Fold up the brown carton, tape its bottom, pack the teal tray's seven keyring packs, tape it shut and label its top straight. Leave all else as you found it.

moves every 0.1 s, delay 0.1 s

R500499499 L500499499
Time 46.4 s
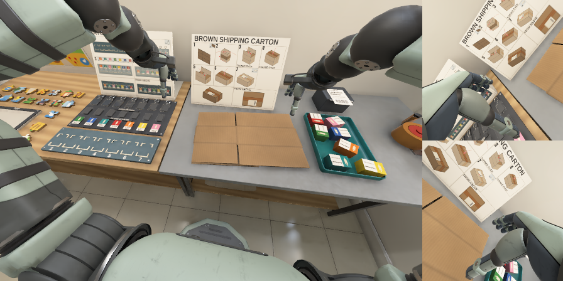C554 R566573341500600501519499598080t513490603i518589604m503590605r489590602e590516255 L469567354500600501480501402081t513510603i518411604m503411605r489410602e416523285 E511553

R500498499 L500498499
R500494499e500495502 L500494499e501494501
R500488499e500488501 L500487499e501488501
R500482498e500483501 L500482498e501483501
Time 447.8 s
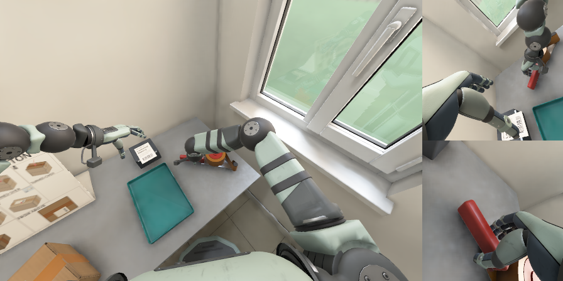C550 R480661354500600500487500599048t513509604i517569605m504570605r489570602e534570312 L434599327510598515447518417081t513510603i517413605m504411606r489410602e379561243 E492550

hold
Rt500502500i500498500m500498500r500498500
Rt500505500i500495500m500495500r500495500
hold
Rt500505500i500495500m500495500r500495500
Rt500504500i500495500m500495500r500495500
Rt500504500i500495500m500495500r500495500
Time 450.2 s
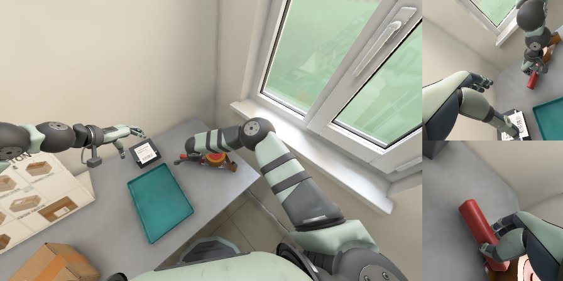C550 R480661353500600500484500599015t515525604i518555605m502551605r490548602e534570311 L434599327510598515447518417081t513510603i517413605m504411606r489410602e379561243 E492550

R511499480500471500500t501538479i498475489
R512499481500470500500
R513499483500470500500
R514499484499470500500
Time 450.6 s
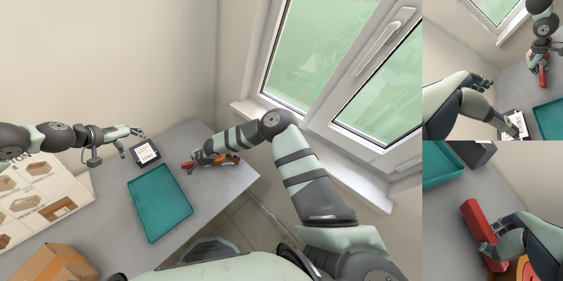C550 R485661345500600500440500580015t517525604i520555605m502550604r490547602e549563314 L434599327510598515447518417081t513510603i517413605m504411606r489410602e378561243 E492550

R516499485499470500500
R518499487500470501500t499538479m502488495r500496499e527500500
R519499489500471501500e525500499
R520499491500471500500e519498498
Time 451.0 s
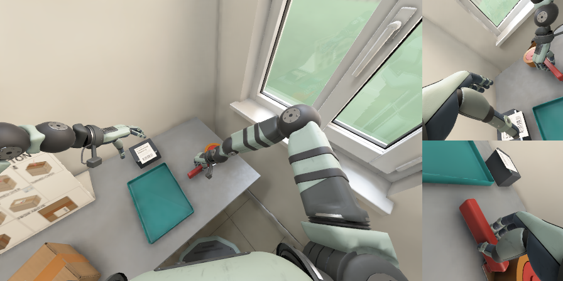C550 R491661340500600500414500551015t517525604i520555605m502550605r490547602e558561313 L434599327510598515447518417081t513510603i517413605m504411606r489410602e378561243 E492550

R521499493500470500500
R521499495499470500500t498538479m502488494
R521499497499470500500
R521499499500471500500
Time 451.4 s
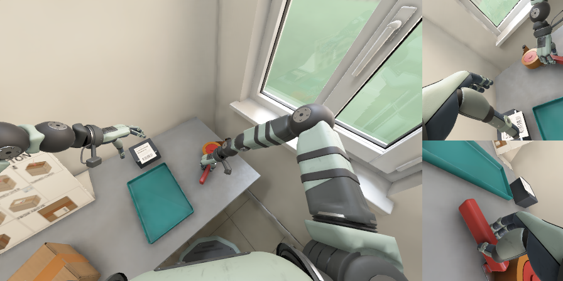C550 R499661337500600500400500508015t516525604i520555605m503551605r489547602e564560313 L434599327510598515447518417081t513510603i517413605m504411606r489410602e378561243 E492550

R521499501500471501500
R520499503499470500500
R520500505499470500500t497538478
R519499507500471500500
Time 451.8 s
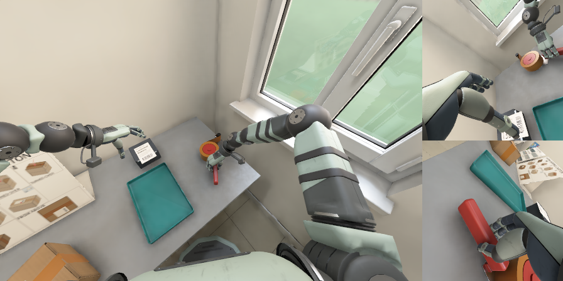C550 R508661338500600500407500464015t516525604i520555605m504551605r489547602e563561313 L434599327510598515447518417081t513510603i517413605m504411606r489410602e378561243 E492550

R518499509500471500500
R516499510500471500500
R515500511499471500500
R514499512499472500500
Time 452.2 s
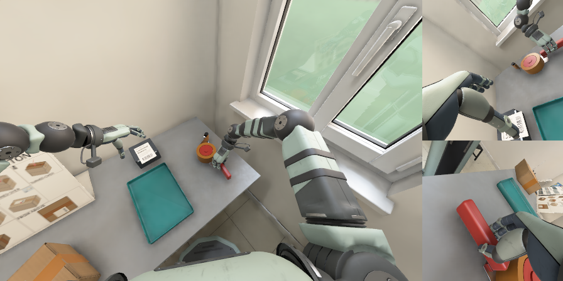C550 R516661343500600500431500428015t515524604i520554605m504551605r489548602e557565314 L434599327510598515447518417081t513510603i517413605m504411606r489410602e378561243 E492550

R509499507500482500500
R503499501
hold
hold
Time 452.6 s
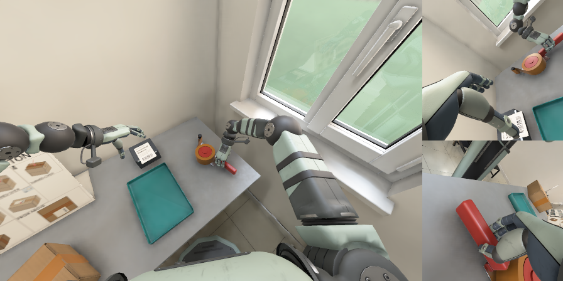C550 R519661346500600500447500415015t514524604i520554605m504551605r489548602e552571314 L434599327510598515447518417081t513510603i517413605m504411606r489410602e378561243 E492550

hold
Rr501494497
Rt497522492i497487495m500494497r501497499
Rt500501500i499500500m500499500r500500501
Rt500499500i501501500m500501500r500501500
Ri501501500
Rt500500499i501501500m500501500r500501499
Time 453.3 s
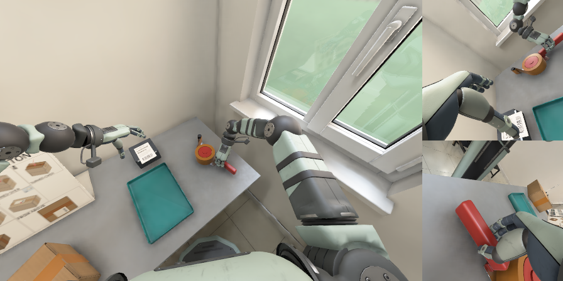C550 R518661346500600500447500415020t515521605i520555606m503552606r489549603e551571314 L434599327510598515447518417081t513510603i517413605m504411606r489410602e378561243 E492550

Rm500501500r500502500
Rt499496500i501505500m500505500r500505500
Rt499493500i499508500m500509500r500511500
Rt498491500i498510500m500511500r500511500
Rt499491500i498511500m500512500r500513500
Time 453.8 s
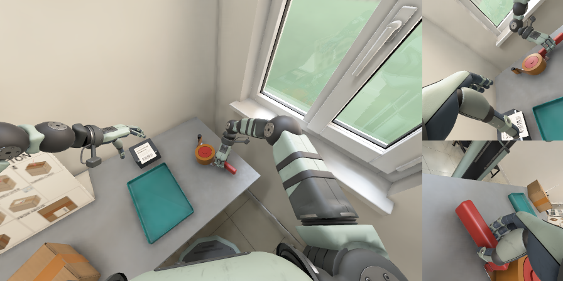C550 R518661346500600500447500415028t514518604i520560606m503557605r489554603e551571314 L434599327510598515447518417081t513510603i517413605m504411606r489410602e378561243 E492550

Rt499493500m500509500r500511500
Ri499504500
Ri499500500
hold
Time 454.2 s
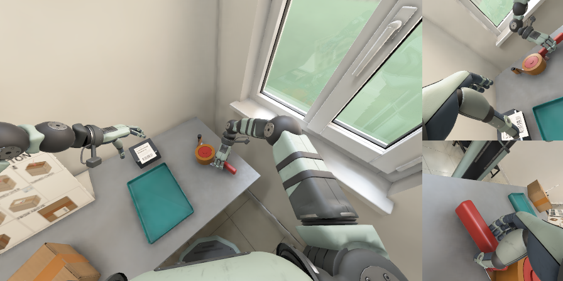C550 R518661346500600500447500415048t513509604i518570606m503569606r489569603e551571314 L434599327510598515447518417081t513510603i517413605m504411606r489410602e378561243 E492550

R501490499
R501474499
R501463499t500501500
R502459498
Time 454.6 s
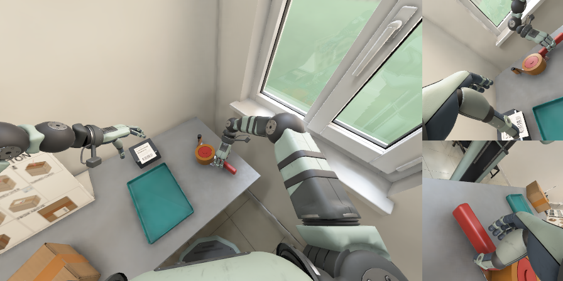C550 R518656346500600500447500415049t513508604i518570606m503569606r489570602e552567314 L434599327510598515447518417081t513510603i517413605m504411606r489410602e378561243 E492550

R502468498
R501485499
hold
hold
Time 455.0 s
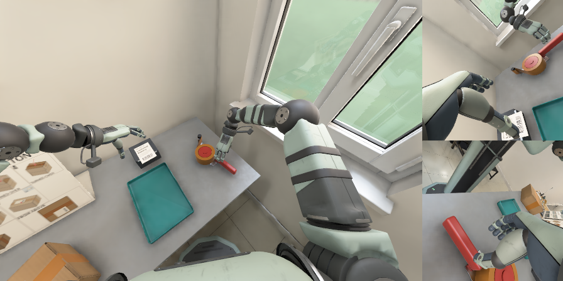C550 R519643346500600500447500415048t513509604i517570606m503569606r489570602e554557313 L434599327510598515447518417081t513510603i517413605m504411606r489410602e378561243 E492550

hold
hold
hold
hold
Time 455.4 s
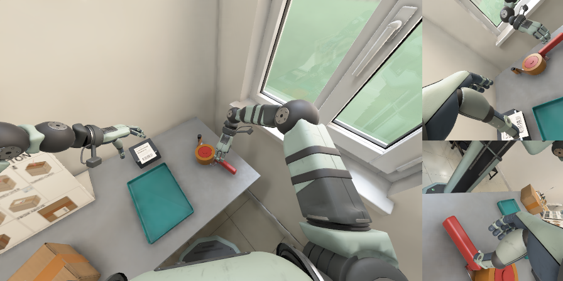C550 R519643346500600500447500415048t513509604i517570606m503569606r489570602e554557312 L434599327510598515447518417081t513510603i517413605m504411606r489410602e378561243 E492550

hold
B499501503
B496505511
B491511524
B486516536
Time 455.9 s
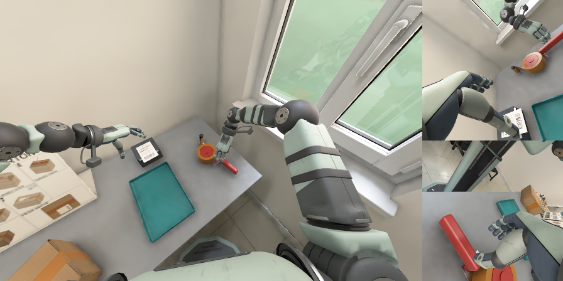C550 R518644345500600499447499415048t513509604i517570606m503569606r489570602e554557311 L433599327509598515447518417081t513510603i517413605m504411606r489410602e378561243 E492550

B481521547
B477525557
B474528565
B471531571
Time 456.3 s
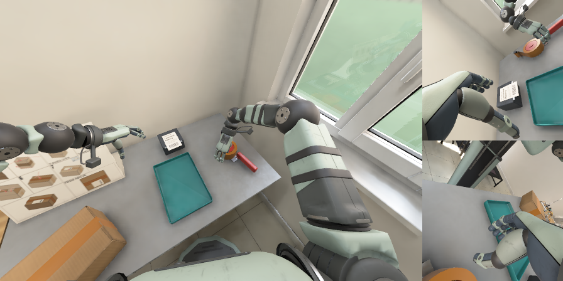C550 R519643345500600500447500415048t513509604i517570606m503569606r489570602e558557312 L434599326510598515447518417081t513510603i517413605m504411606r489410602e380561247 E492550

B470532574
B469532576
B469532576
B470531573
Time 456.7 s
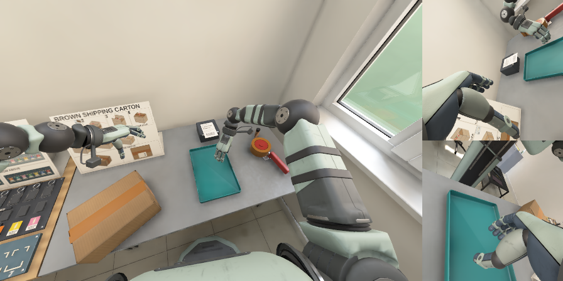C550 R519643345500600500447500415048t513509604i517570606m503569606r489570602e559557312 L434599327510598515447518417081t513510603i517413605m504411606r489410602e381561248 E492550

B473529568
B476526561
B479523552
B483519542
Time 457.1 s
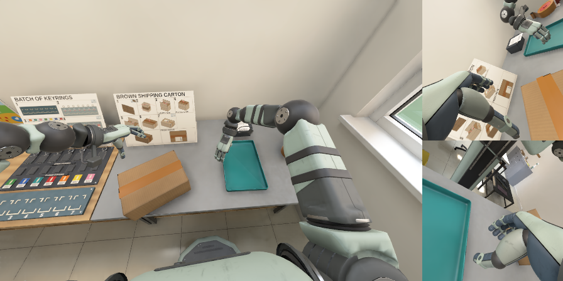C550 R519643346500600500447500415048t513509604i517570606m503569606r489570602e555558313 L434599327510598515447518417081t513510603i517413605m504411606r489410602e379561244 E492550

R502500499 B488513530
B493508518
hold
hold
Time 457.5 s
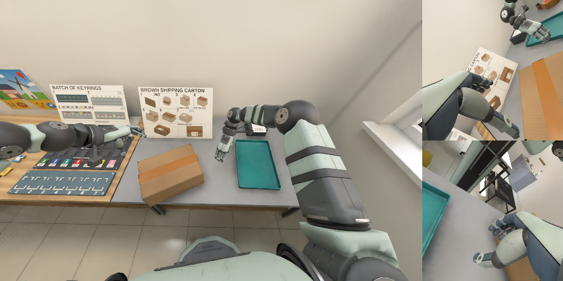C550 R519643346500600500447500415048t513509604i517570606m503569606r489570602e555558313 L434599328510598515447518417081t513510603i517413605m504411606r489410602e379561244 E492550

hold
hold
hold
hold
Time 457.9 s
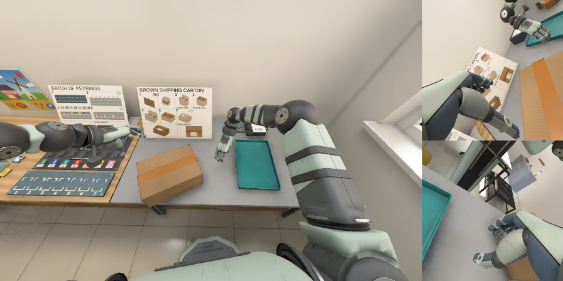C550 R518643345500600500447500415048t513509604i517570606m503569606r489570602e554557312 L434599327510598515447518417081t513510603i517413605m504411606r489410602e378561243 E492550

hold
hold
hold
L502500498
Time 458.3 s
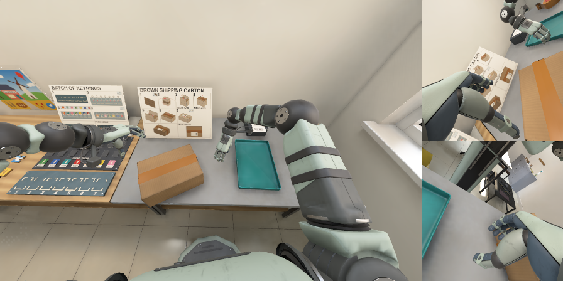C550 R519643346500600500447500415048t513509604i517570606m503569606r489570602e554557312 L434599327510598515447518417081t513510603i517413605m504411606r489410602e378561243 E492550

L503502494499503501500
L504505490498507503500e501494500
L506509485497511505500e502490499
L507511480496514506500e502489498
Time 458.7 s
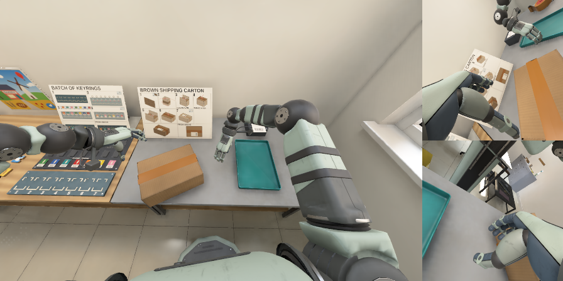C550 R519643345500600500447500415048t513509604i517570606m503569606r489570602e554557312 L435601324508599513441515421081t513510603i517413605m504411606r489410602e379560242 E492550

L506513476495516506500e503487497
L504512474494516506500e503485496
L502511473494515505500e503487495
L500510475495514504500e502490495
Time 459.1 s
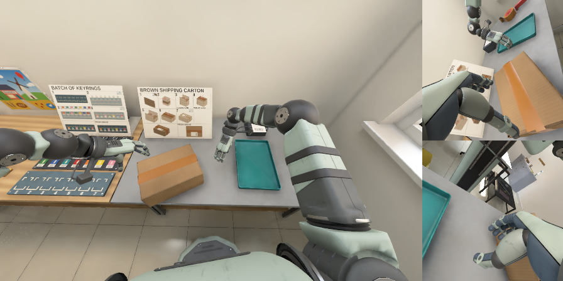C550 R519643345500600500447500415048t513509604i517570606m503569606r489570602e554557312 L436607314500600504423503436081t513510603i517413605m504411606r489410602e379555240 E492550

L499508479496511502500e502491495
L500505484497508501500e502493497
L500502490498505501500e502495499
Le502496501
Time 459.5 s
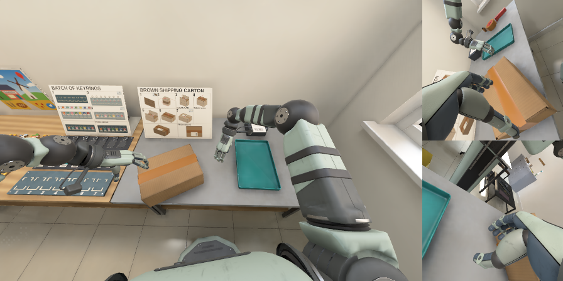C550 R519643346500600500447500415048t513509604i517570606m503569606r489570602e554557313 L435610306497600499414497448081t513510603i517413605m504411606r489410602e380552237 E492550

L501500498
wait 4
L502499499
hold
L502499499
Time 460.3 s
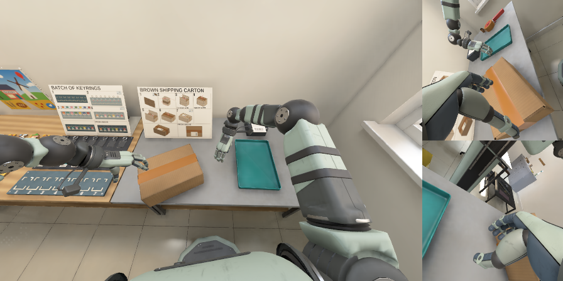C550 R519643346500600500447500415048t513509604i517570606m503569606r489570602e554557312 L435610305497600498414497449081t513510603i517413605m504411606r489410602e380551237 E492550

hold
hold
R511500505502512506500t500502500i500499500m500498500r500498500 Lt500497501i500501500m500501499r500502500
R522500511504524512500t500506500i500496500m500494500r500495500 Lt500494502i500505501m500505500r500505500
R527500514504528515500t500509500i500492500m500491500r500491500 Li500504500r500505500
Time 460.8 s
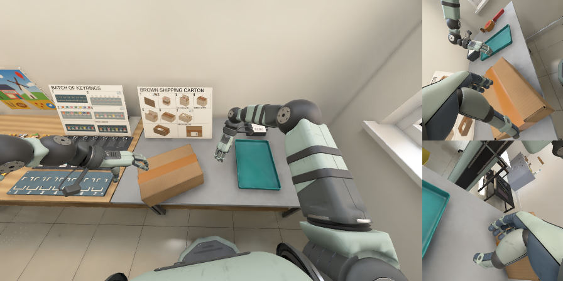C550 R520643347497600501442499419047t513509604i517569606m503569606r489569603e558557312 L436610305497600498414497449081t513510603i517413605m504411605r489411602e381551237 E492550

R527500514504528515500t500505500i500495500m500494500r500495500 Lm500505500r500505500
R525501513505528515500t500504500i500495500m500495500r500494500 Li501498499m500505500r500505500
R523500513505528515500t500503500i500495500 Lt500498500i501497499m500505500r500505500
R523500513504528515500t500503500 Lt500498499i501492498m500505500r500505500
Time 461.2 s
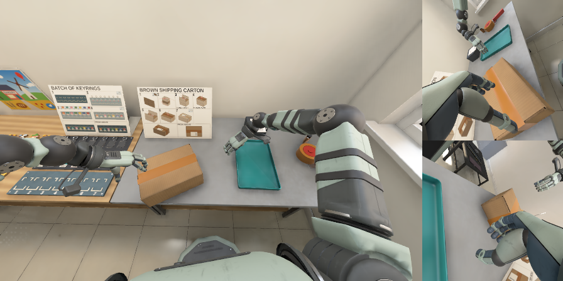C550 R531644354475596515412485454032t513517604i517562606m503560606r489561603e585560306 L435610305497600498414497449072t513504605i517421607m504418605r489418602e380551237 E492550

R524501513504528514500t500506499i500495499m500497499 Lt500498499i500492498m500505500r500506500
R524502513505528514500t499500500i500499500m500499500 Lt500497499m500505500r500506500
R523501513505528515500t500501500 Lt500495500m500505500r500505500
R523501513505528515500m500501500 Lt500494500m500505500r500505500
